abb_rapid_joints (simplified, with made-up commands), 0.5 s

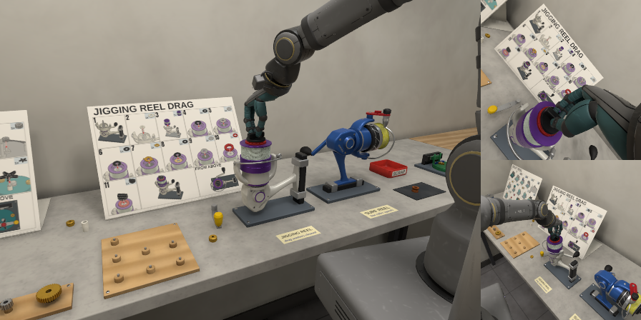R joints 2 4 30 111 -15 29 20, 465 204 219, 0 0 -100, 95 31 0, 5, tips 12 30 103, 20 48 105, 5 48 105. Torso joints 528. Base. Camera -198 400 390, 92 -22 -33, -23 -97 -1
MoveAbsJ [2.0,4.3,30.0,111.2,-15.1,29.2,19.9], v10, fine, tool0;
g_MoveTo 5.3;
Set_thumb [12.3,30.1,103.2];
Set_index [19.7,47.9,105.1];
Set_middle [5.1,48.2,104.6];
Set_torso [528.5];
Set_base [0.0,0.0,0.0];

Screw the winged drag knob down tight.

MoveAbsJ [-8.5,7.5,27.5,107.6,-41.0,44.2,67.2], v100, fine, tool0;
g_MoveTo 0.0;
Set_thumb [18.6,66.6,79.3];
Set_index [15.5,26.1,93.9];
Set_middle [3.8,28.3,91.8];
Set_base [-0.1,0.0,0.0];
